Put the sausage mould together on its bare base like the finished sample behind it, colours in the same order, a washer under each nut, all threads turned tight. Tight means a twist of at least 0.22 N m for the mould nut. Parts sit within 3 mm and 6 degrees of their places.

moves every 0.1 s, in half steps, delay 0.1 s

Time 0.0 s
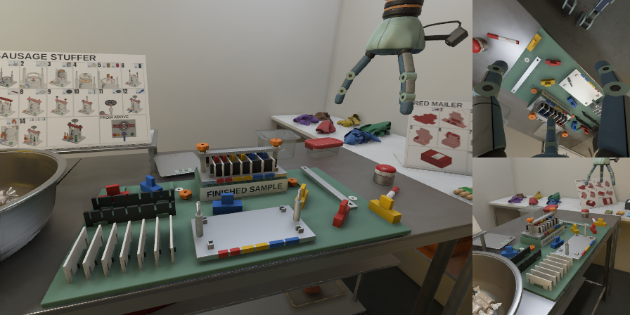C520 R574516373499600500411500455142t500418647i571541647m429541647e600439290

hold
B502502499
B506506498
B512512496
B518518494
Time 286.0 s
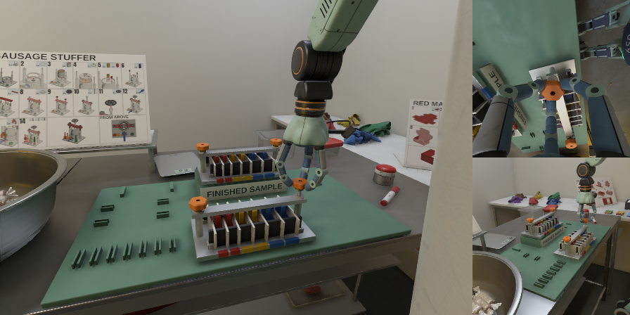C520 R536561370499600498450498414031t500479646i521512646m479512647e549439308

R498504499
R500508500
R500508500
R500508500
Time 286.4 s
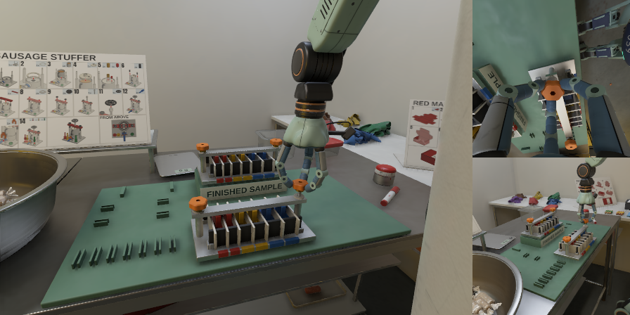C520 R536562370499600498450498414031t500479646i521512646m479512647e549439309

R500510500
R500510500
R500508500502500501500
R498506499t500506498i489496496m510495496
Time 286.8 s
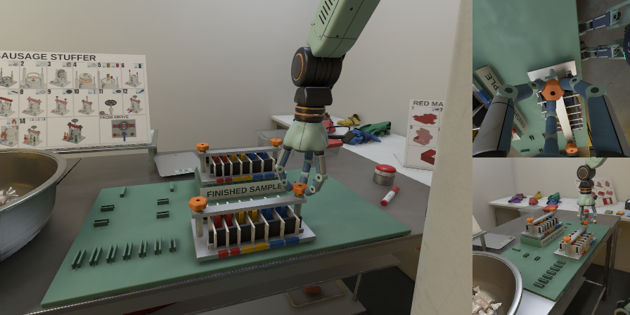C520 R537564370499600498450498414031t500479646i521512646m479512647e549439310

R500500500500500500500t500507497i488495495m512494495
Rt500508497
hold
hold
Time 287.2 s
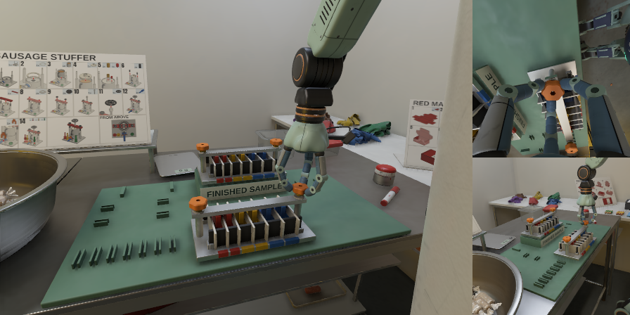C520 R536564370498600499450498414031t500479647i522512646m479512647e549439310

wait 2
R497500500t500504499i494497498m506497498
Rt500499500i499500500m501500500
Rt500498500i502501500m498501500
R500500500500490500500t500496500i503502500m496502500
R498500499503450500500t500492500i505503500m494503500
R497500497504416498500i504503500m496502500
R498500496503436497500t500496500i501501500m499501500
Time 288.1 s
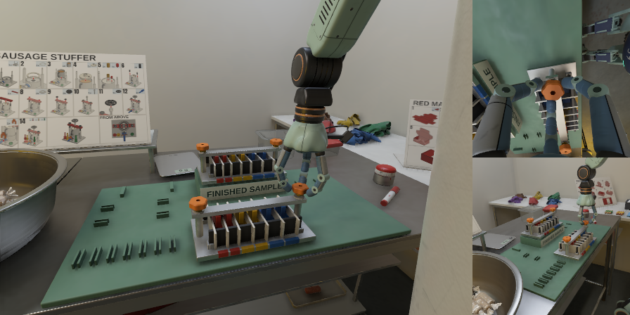C520 R536564370499600499464499407040t500474647i525514647m475514647e549439310

hold
hold
hold
Rt500506500i495497500m505497500
hold
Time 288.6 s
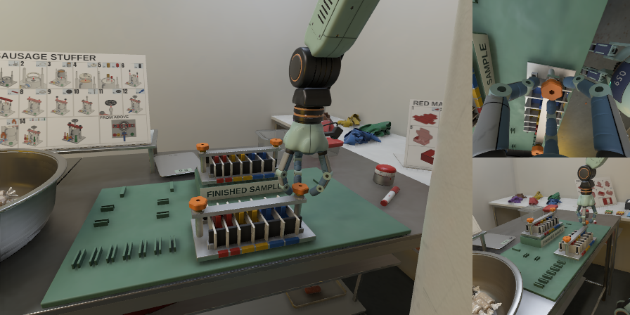C520 R536564370500600500492500400045t500470647i526515647m474515647e548439309

Rt500506500i495497500m505497500
R500500500502510501500t500506500i495497500m505497500
R500500500502550501500t500501500i499500500m505497500
R500502500500592500500t500503498i496498498m504497498
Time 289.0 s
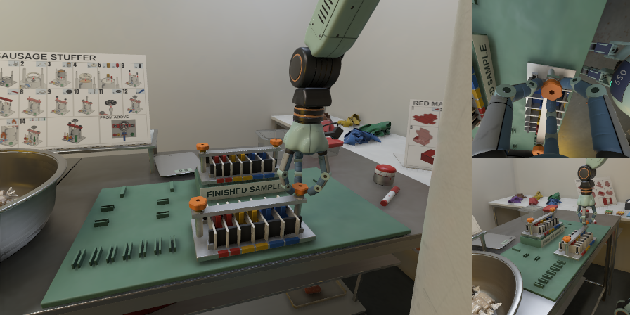C520 R536564370500600501488501401033t500476647i522513647m479513647e549439309

R500502500499612502500t500507496i490495495m508494495
R500500500499616502500t500512495i485492493m512491493
R500500500500616500500m512491493
R500500500500618500500
